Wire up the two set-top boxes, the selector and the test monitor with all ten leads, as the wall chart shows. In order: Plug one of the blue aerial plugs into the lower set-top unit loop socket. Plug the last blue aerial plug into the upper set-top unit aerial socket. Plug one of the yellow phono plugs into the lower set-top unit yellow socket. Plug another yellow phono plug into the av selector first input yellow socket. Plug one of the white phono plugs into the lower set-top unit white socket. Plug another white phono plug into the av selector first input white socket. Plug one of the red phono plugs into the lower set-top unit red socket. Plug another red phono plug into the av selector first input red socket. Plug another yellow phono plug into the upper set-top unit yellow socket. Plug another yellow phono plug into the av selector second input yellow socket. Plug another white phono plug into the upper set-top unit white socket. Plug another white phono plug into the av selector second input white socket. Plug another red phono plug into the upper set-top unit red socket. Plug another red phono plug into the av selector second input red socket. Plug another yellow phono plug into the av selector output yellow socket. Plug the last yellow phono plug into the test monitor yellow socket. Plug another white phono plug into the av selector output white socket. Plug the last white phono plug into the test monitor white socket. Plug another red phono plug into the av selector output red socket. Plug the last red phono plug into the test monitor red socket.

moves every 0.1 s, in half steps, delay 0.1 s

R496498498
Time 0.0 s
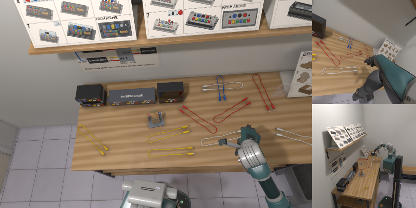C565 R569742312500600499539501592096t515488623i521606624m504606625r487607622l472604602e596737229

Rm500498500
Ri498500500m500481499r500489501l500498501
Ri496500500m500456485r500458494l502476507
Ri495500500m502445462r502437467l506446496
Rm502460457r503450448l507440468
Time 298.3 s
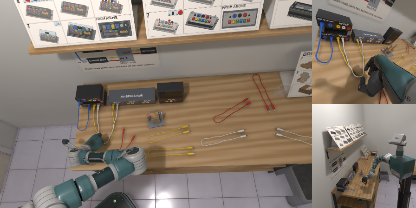C565 R381797328480597515561500579011t517528607i517565607m506544574r490541566l479539560e454732286

R497500497e497562428
R497500494500500500500e491564424
Re484564423
R497502497500500500500e476564422
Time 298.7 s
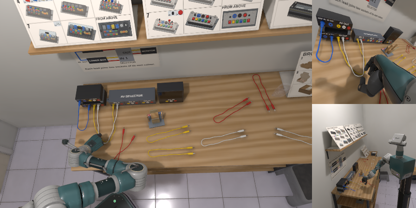C565 R381797328480597515561500579011t517528607i517565607m506544574r490541566l479539560e452746271

Re467562422
R495500497499500501500e459560421
R496500496e452556422
Re457542440
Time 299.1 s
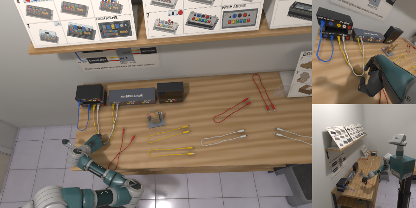C565 R381797328479597515561501579011t517528607i517565607m506544574r490541566l479539560e443759254

hold
hold
hold
hold
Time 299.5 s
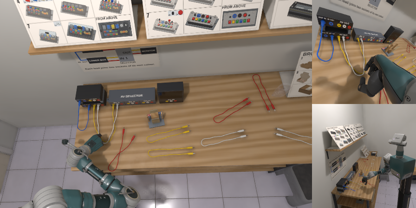C565 R381797328480597515561500579011t517528607i517565607m506544574r490541566l479539560e441762251

R500500497500502500500
R511502498500512500500
R526506499500524500500
R544510501501540499500
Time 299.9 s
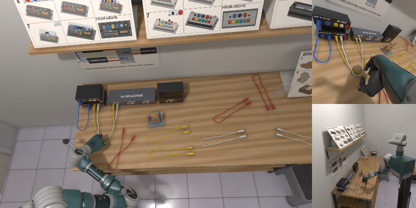C565 R384797328481597517568501573011t517528607i517565607m506544574r490541566l479539560e439763249

R556512503501552499500
R562514503501556499500
R564514502500558500500e467520490
R564514502500558500500e468518497
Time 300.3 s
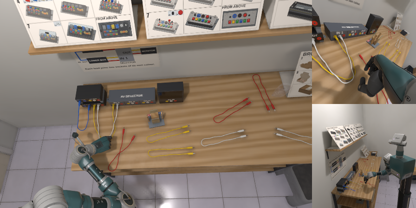C565 R397800330489597523591501541011t517528607i517565607m506544574r490541566l479539560e432767245

R563514505501556499500e464520502
R563514505500556497500e464520508
R563514505500558497500e462518515
R563514505499558499500e464516519
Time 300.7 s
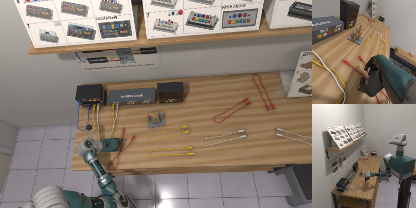C565 R412804331499597526600500501011t517528607i517565607m506544574r490541566l479539560e424771246

R561514505500556500500e466514525
R554512503501550499500e473512527
R545510502500542497500
R534506502499530499500
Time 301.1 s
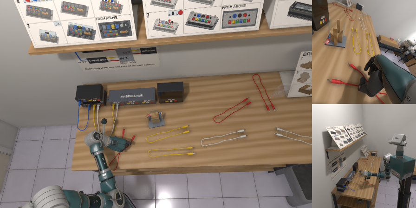C565 R425807332509597524593500464011t517528607i517565607m506544574r490541566l479539560e418774251

R523502501500520500500
R510500499500510500500
hold
hold
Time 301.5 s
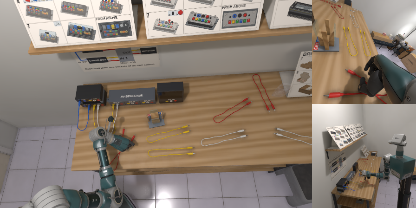C565 R428807332511597523590501456011t517528607i517565607m506544574r490541566l479539560e417774253

R505510506501500499500
R513520515
R519530521
R519534524499500499500
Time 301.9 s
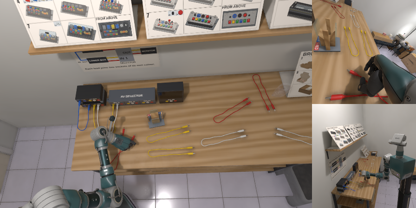C565 R430811335511597524590500456011t517528607i517565607m506544574r490541566l479539560e417774255

R515532519
R509526513501500499500
R505520506
R503514500
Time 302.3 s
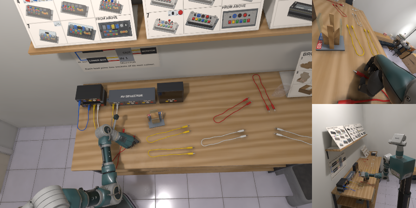C565 R433817339512596523589499455011t517528607i517565607m506544574r490541566l479539560e416774257

hold
hold
R499500499
hold
hold
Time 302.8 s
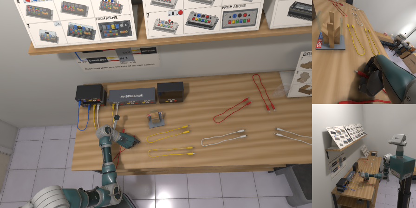C565 R433818339512596524589500455011t517528607i517565607m506544574r490541566l479539560e416774257

R499500499
R497504497499500501500
R497508497
R499510499
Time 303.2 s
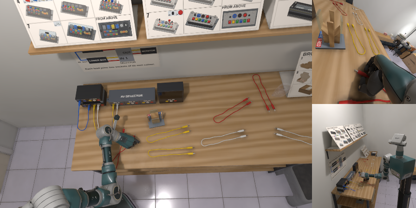C565 R433820339512597523589500455011t517528607i517565607m506544574r490541566l479539560e415774257

R499508499e505496503
R500498497e501500501
Rt500499501
hold
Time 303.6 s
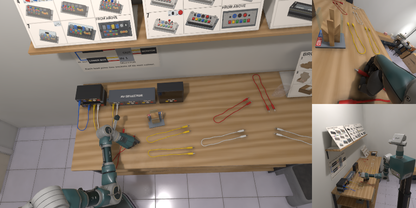C565 R433820339511597523590500455011t517528606i517565607m506544574r490541566l479539560e415775257

hold
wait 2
R499500499t500504500i500496500
Rt500505500
Ri500495500
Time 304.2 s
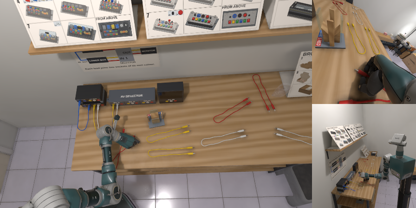C565 R433820339512597523590500455007t517531606i518563608m506544574r490541566l479539560e415775257

R500502497i500495500
Rt500502500i500495500
Ri500495500
Rt500503500i500499500
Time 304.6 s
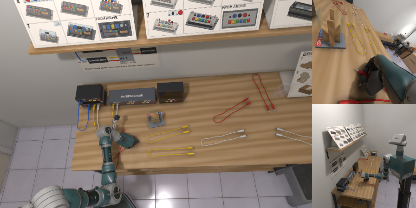C565 R433820339512597523590500455002t517533606i518558608m506543574r490541566l479539560e415775257

Rt501506497i502493496m500500499r500500499l500500499
R500500497t502513492i503486491m500500497r500500497l500500497
R500490497t502516490i503484489l501500497
R499476499t501512493i502488492m500500497r500500497
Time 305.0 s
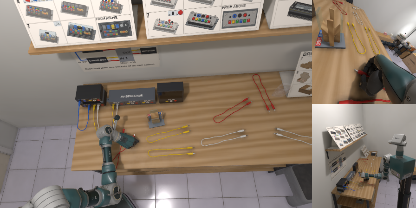C565 R433819339512597523589500455000t518536605i519556607m506544571r490540563l479539557e415775257

R491458502501498501500t501509496i501490495m500500497r500500497l501501497
R480446507501496504500t500505498i500494498m500500497
R456446520504488510500t501505498m500500497r500500497l500500498
R433454533506482516500m500500497r500501497l500500498e490498525
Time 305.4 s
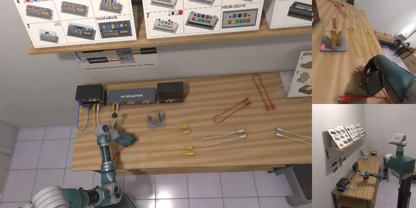C565 R428810341507597525591504459000t517535606i519556608m506544568r490540560l479540554e415774259

R416464541506478519500t501505498i501494497m500500497l500500498e483500532
R404470546506474522500m500500497r500501497l500501498e471500537
R400482547506472524500e465502536
R398494548504472526500m500501498r500501498l500501499e463500536
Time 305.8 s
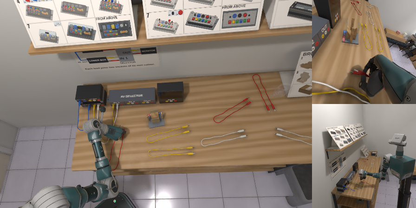C565 R408804351488595528595519477000t518535606i519556608m506544564r490541557l478541552e409775266

R398508548501472526500l500501499e461500538
R403516547501472526500t501507497i502493496m500501499r500501499e461498535
R413520541502476523500t501508496i502492495e464496529
R427518533500480518500t501510495i502491494e472496525
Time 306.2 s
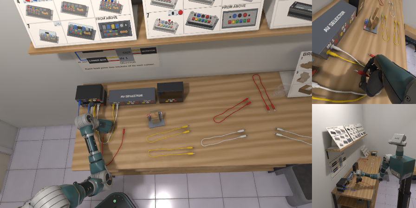C565 R387807361466591524593536495001t518535606i520556608m506545563r490542556l478542551e401774273

R448514523501486513500t501511494i501490494
R465510515501490510500t502512494i501489494
R483504505t502510495i501491495
R494500500t501506497i501494497r499501500
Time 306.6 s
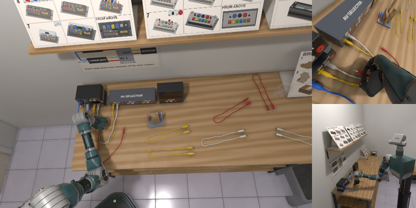C565 R378809365458588521590542503000t517535606i519556607m506545563r490542556l478542551e398774276

Rt501504498i500495498
hold
hold
Ri501495497
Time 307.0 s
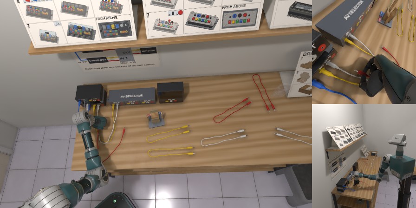C565 R378809365458588521590543503001t518535606i519556608m506545563r489543556l478542551e398774276

hold
R500498494
hold
hold
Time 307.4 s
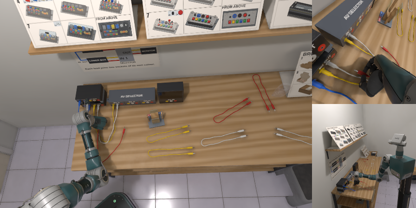C565 R378809365458588521590543503001t518535606i519556608m506545563r489543556l478542551e398774276

hold
R501504516
R504510534
R506512551501502499500
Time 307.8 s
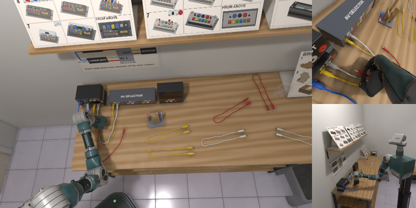C565 R378810369458588521590543503001t518535606i519556608m506545563r489543556l478542551e397773279

R508514560
R505510557503502500500t501505498i501494497
R503506548t501506497i501493496
R501502534t501508497i502492496
